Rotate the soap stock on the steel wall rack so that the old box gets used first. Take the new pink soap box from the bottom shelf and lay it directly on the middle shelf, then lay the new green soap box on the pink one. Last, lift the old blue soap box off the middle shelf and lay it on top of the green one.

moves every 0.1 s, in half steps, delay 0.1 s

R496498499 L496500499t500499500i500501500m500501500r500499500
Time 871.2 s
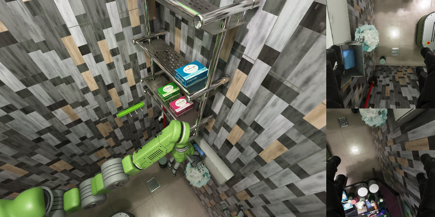C553 R556695257512593535593477528126t518426647i518574647m482574647r482426647e488679208 L519688311517598488413509452126t518574647i518426647m482426647r482574647e445663293

L494500499500506498500t500494500i500506500m500506500r500494500
L495500497503518495500t500488500i500512500m500512500r500488500
L494502492506534491500t500489500i500512500m500512500r500488500
L490504489507548487500t500491500i500511500m500511500r500489500
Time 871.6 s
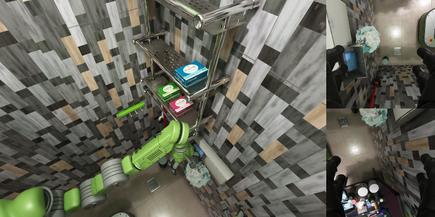C553 R556695257512593535593478528126t518426647i518574647m482574647r482426647e488679208 L519688311518598488409512461115t518565647i518435647m482435647r482565647e444663293

L488506491510556484500t500494500i500511500m500511500r500489500
L487508493513560483500t500495500i500511500m500511500r500489500
L483508494515562481500t500495500i500510500m500510500r500490500
L480508497518562480500t500493500i500504500m500504500r500496500
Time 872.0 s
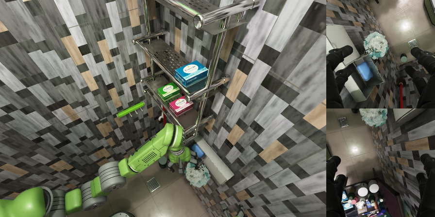C553 R556695257512593535593478528126t518426647i518574647m482574647r482426647e488679208 L518690309525596487403526504093t518557647i518448647m482448647r482552647e441668292

L475510502520560478500t500492500i500504500m500504500r500496500
L469510509521558474500t500501500r500498500
L457510522526552472500t500493500i500518499m500518499r500482499
L444512541531546469500t500500499i500501500m500501500r500499500
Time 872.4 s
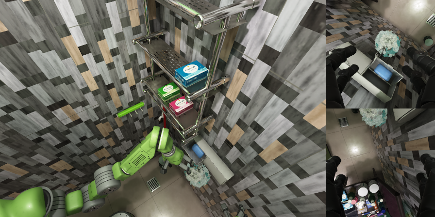C553 R556695257512593535593478528126t518426647i518574647m482574647r482426647e488679208 L513692310538592488422538550083t518552647i518453647m482453647r482547647e433678291

L433512559535532470500t500495500i500504500m500504500r500496500
L431512575536514472500t500499500i500492500m500492500r500508500
L435512584537504478500
L440512590541498486500
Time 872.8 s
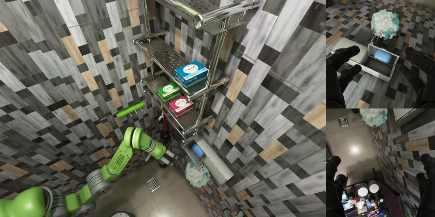C553 R555695257512593535593478528126t518426647i518574647m482574647r482426647e488679208 L499694325557582503443536574075t518547647i518456647m482456647r482544647e419694292

L450512590545500493500
L462512585548504500500
L472508567542506505500
L482504547533506507500
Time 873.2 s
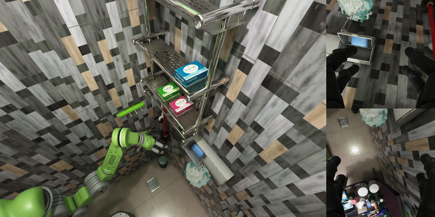C553 R556695257512593535593478528126t518426647i518574647m482574647r482426647e488679208 L490696342561575525446516583078t518547647i518453647m482453647r482547647e411706294

L492502525519504505500
L496500507
L498498501502500500500
hold
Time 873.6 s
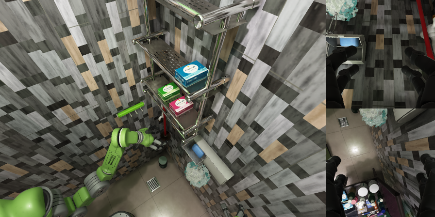C553 R556695257512593535593477528126t518426647i518574647m482574647r482426647e488679209 L488697349560572535449500586078t518547647i518453647m482453647r482547647e410708294

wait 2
L497500497
L497498497
L497498497
L497498497
Le536532528
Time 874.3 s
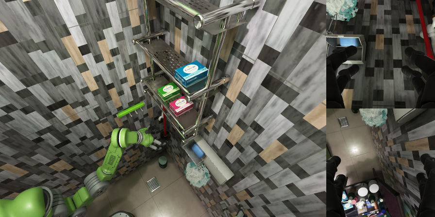C553 R556695257512593535593477528126t518426647i518574647m482574647r482426647e488679209 L488697349560572535449500586078t518547647i518453647m482453647r482547647e410709294

hold
L498498500
R498494500 L498494500
R498486500e503488503 L498486500e505488503
R496476499e502478500 L498476500e504478501
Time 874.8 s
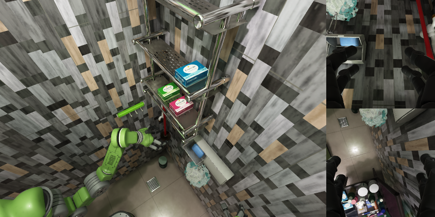C553 R556695257512593535593477528126t518426647i518574647m482574647r482426647e488678209 L488696349560572535449500586078t518547647i518453647m482453647r482547647e410708294

R497468497e502470500 L497468497e503470503
R497462497e504464501 L497460497e505464503
R499454498e503458503 L498454500e507458504
R498452500e503456503 L498452500e505454503
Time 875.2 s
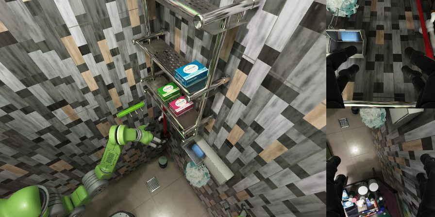C553 R556687257512593535593478528126t518426647i518574647m482574647r482426647e488672209 L488688349560572535449500586078t518547647i518453647m482453647r482547647e411702295

R498456500e503458503 L499456498e502456500
R496456499e501458502 L499458498e502456500
R497454497e502456500 L498454500e503456503
R497454497e504456501 L496454499e503456503
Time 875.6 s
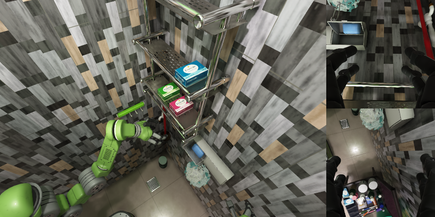C553 R556677257512593535593477528126t518426647i518574647m482574647r482426647e489662209 L488678349560572535449500586078t518547647i518453647m482453647r482547647e411692295

R498456500e503458503 L497456497e502458500
R498460500e503462503 L499460498e502460500
R498462500e502464500 L498462500e502462500
R497458497e502460500 L498460500e503460503
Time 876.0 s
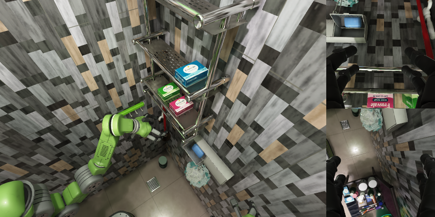C553 R556668257512593535593477528126t518426647i518574647m482574647r482426647e489653209 L488669349560572535449500586078t518547647i518453647m482453647r482547647e411683295

R497458497e502460500 L496460499e503460503
R496460499e503462503 L497460497e502460500
R496462499e503464503 L499462498e502462500
R498462500e503464503 L498462500e503462503
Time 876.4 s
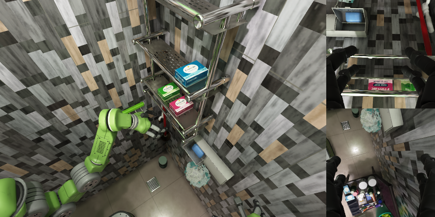C553 R556659257512593535593478528126t518426647i518574647m482574647r482426647e488644209 L488660349560572535449500586078t518547647i518453647m482453647r482547647e411674295

R499462498e504464501 L498462500e503462503
R497462497e502464500 L498462500e504462501
R497462497e502464500 L497462497e504464501
R496462499e503464503 L497462497e504464501
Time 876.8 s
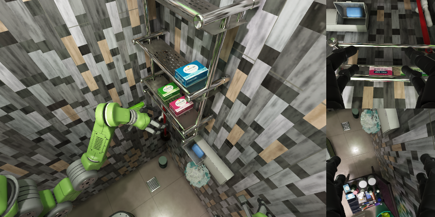C553 R556651257512593535593477528126t518426647i518574647m482574647r482426647e488636209 L488652349560572535449500586078t518547647i518453647m482453647r482547647e411666295

R496464499e503466503 L496464499e504464501
R498466500e503468503 L498466500e502466500
R499464498e504464501 L498464500e504464501
R497460497e504462501 L499462498e504462501
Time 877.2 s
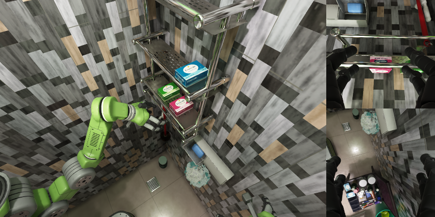C553 R556643257512593535593478528126t518426647i518574647m482574647r482426647e489628209 L488645349560572535449500586078t518547647i518453647m482453647r482547647e411658295

R496462499e503464503 L497462497e504464501
R496464499e503466503 L497464497e503466503
R497466497e503468503 L496466499e503466503
R497468497e504470501 L498468500e502468500
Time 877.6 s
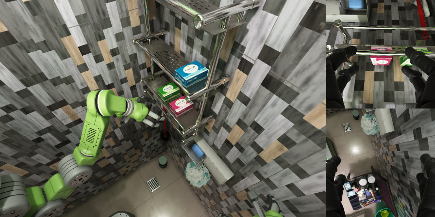C553 R556635257512593535593478528126t518426647i518574647m482574647r482426647e488620209 L488637349560572535449500586078t518547647i518453647m482453647r482547647e411650295

R498468500e503468503 L498468500e504468501
R498468500e503468503 L497468497e504468501
R496470499e503472503 L497470497e502470500
R497476497e502476500 L496476499e500474500
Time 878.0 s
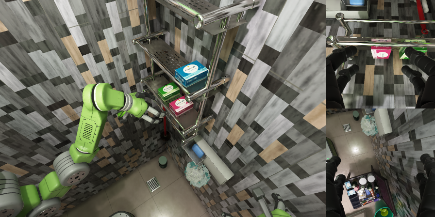C553 R556629257512593535593478528126t518426647i518574647m482574647r482426647e488613209 L488630349560572535449500586078t518547647i518453647m482453647r482547647e411643295

R497484497e501484502 L498484500e500480500
Le504492501
Re502498500 Le504498501
hold
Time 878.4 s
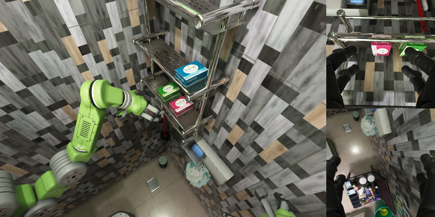C553 R556626257512593535593477528126t518426647i518574647m482574647r482426647e488610208 L488628349560572535449500586078t518547647i518453647m482453647r482547647e410640294

hold
hold
L509506506
L525514517500500502500
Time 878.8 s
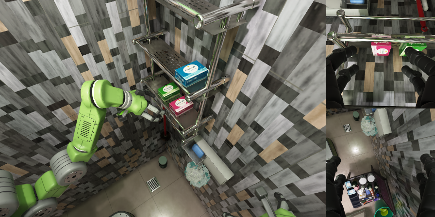C553 R556626257512593535593478528126t518426647i518574647m482574647r482426647e488609208 L488628350560572535449500586078t518547647i518453647m482453647r482547647e410640294

L543524526
L552528532500498500500
L544526528500498500500
L530518518
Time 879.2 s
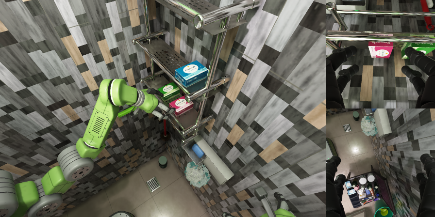C553 R556626257512593535593477528126t518426647i518574647m482574647r482426647e488609208 L498634356558573535448500586078t518547647i518453647m482453647r482547647e416640298

L513508507
hold
Le519518515
L496496499500500500500
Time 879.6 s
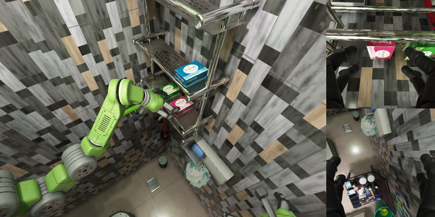C553 R556626257512593535593477528126t518426647i518574647m482574647r482426647e488609208 L501636358558573535448500585078t518547647i518453647m482453647r482547647e418640299

hold
hold
hold
hold
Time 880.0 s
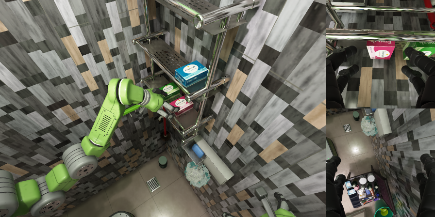C553 R556626257512593535593478528126t518426647i518574647m482574647r482426647e488609208 L501635358558573535448500585078t518547647i518453647m482453647r482547647e419640300

L511504507
L527512515500500502500
L542520523497500503500
L548528529497500503500
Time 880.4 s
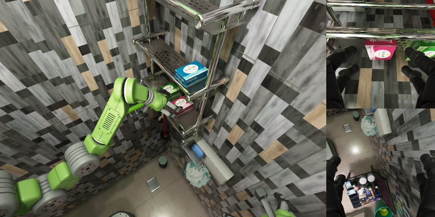C553 R555626257512593535593477528126t518426647i518574647m482574647r482426647e488609208 L506637360557574535448500585078t518547647i518453647m482453647r482547647e421639301

L542534527499500504500
L532536519500500502500
L520534511
L511528507500500500500
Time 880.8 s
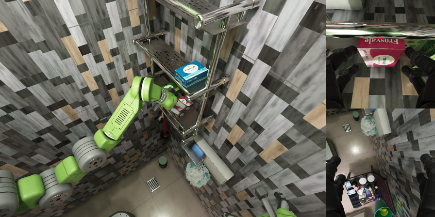C553 R556627257512593535593478528126t518426647i518574647m482574647r482426647e488609208 L515646366555577534448500585078t518547647i518453647m482453647r482547647e427637305

L503514503
L500504500
hold
hold
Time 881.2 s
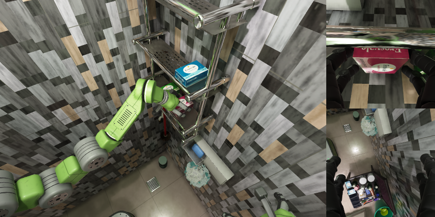C553 R556626257512593535593477528126t518426647i518574647m482574647r482426647e488609208 L516649367555577533448500585078t518547647i518453647m482453647r482547647e428639305

Lt500494500i500506500m500506500r500494500
Lt500489500i500511500m500511500r500489500
L497498497t500488500i500512500m500512500r500488500
Lt500497500i500506500m500506500r500494500
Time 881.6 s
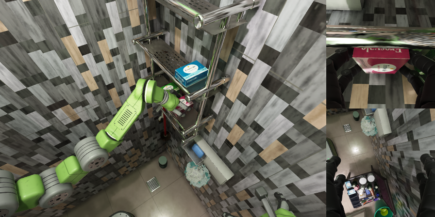C553 R556626257512593535593478528126t518426647i518574647m482574647r482426647e488609208 L516649367555577533448500585069t518542647i518457647m482457647r482543647e428639305

Lt500494499i500510499m500510499r500490499
Lt500491498i500514498m500514498r500486498
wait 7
L495478497
L493458496500500498500
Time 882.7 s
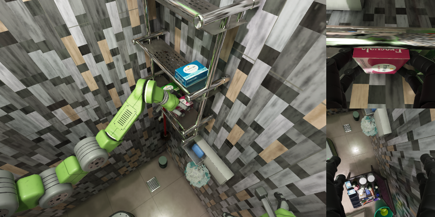C553 R556626257512593535593477528126t518426647i518574647m482574647r482426647e488609208 L516649367555577533448500585058t518537646i518463647m482463647r482537647e428639305

L489442495501500496500
L480432491503500497500
L456438480503500497500
L430452474501500496500
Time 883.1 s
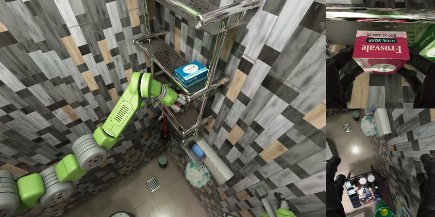C553 R556626257512593535593478528126t518426647i518574647m482574647r482426647e488609208 L514638366556575534448500586058t518537646i518463647m482463647r482537647e428634306

L413464469501500496500
L403466467
L403462467500500500500
L408450472500500500500
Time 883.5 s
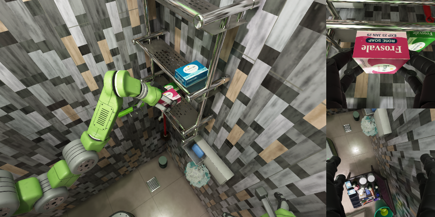C553 R556626257512593535593478528126t518426647i518574647m482574647r482426647e488609208 L497629360559573535448500585058t518537646i518463647m482463647r482537647e418637302

L426432483500500500500
L442416493
L462404505
L476396512500500500500e520426542
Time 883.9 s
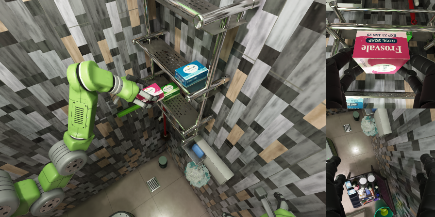C553 R555626257512593535593477528126t518426647i518574647m482574647r482426647e488609208 L481614356559572536448500585058t518537646i518463647m482463647r482537647e411631301

L481394516
L483394518
L487394517
L496400522500500500500
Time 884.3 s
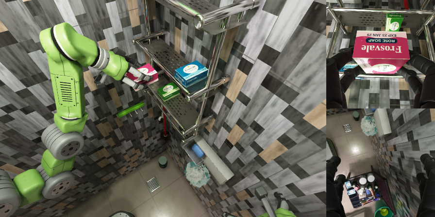C553 R556627257512593535593478528126t518426647i518574647m482574647r482426647e488609208 L477592360559573535448501586058t518537646i518463647m482463647r482537647e413613308

L527426538500500502500
L559460552
L580488560500500502500
L585502561500500502500
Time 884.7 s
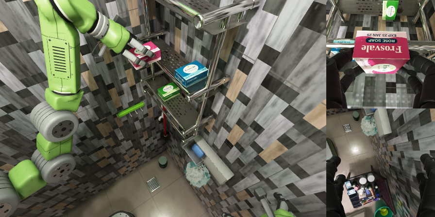C553 R555626257512593535593477528126t518426647i518574647m482574647r482426647e488609208 L483577369557574534448501586058t518537646i518463647m482463647r482537647e418594315

L581508556500498502500
L570510549502498500500
L548524531502500499500
L527544515
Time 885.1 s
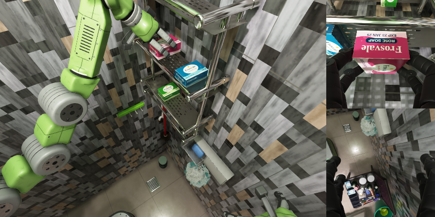C553 R556627257512593535593478528126t518426647i518574647m482574647r482426647e488609208 L501579382554578532448500585058t518537646i518463647m482463647r482537647e426582319

L513550507
L505544503
L502526499
hold
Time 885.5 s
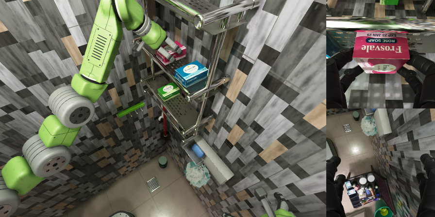C553 R555626257512593535593477528126t518426647i518574647m482574647r482426647e488609208 L505587385555577533448500586058t518537646i518463647m482463647r482537647e429591322

L497498495
hold
hold
hold
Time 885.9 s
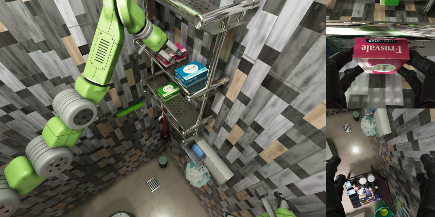C553 R556626257512593535593478528126t518426647i518574647m482574647r482426647e488609208 L505590385555577533448500586058t518537646i518463647m482463647r482537647e430592322

hold
L497500495
hold
R497498497
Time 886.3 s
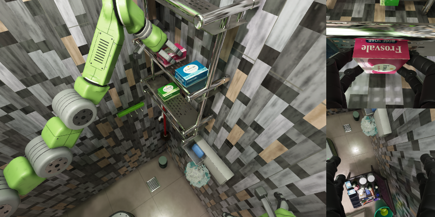C553 R556626257512593535593478528126t518426647i518574647m482574647r482426647e488609208 L505590385555577533448500586058t518537646i518463647m482463647r482537647e430593322

hold
hold
L495500497
L495502497
L497504497502500500500
